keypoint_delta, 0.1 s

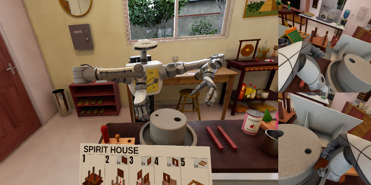R 17 415 609, 24 97 -11, -35 -2 -94, 27, tips 15 26 134, 25 69 135, 6 69 135, -11 69 131. L 318 356 680, -72 63 -29, -37 0 93, 104, tips 9 11 133, 25 -111 135, 6 -112 135, -11 -113 131. Base. Camera 570, -3 41 91, 100 7 0

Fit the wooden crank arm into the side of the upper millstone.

R491500479496500497517500522t502531489i498482494m500493497r500496499 L500500500500500501500500501t500500500i499498499m499500500r500500500 B500500500
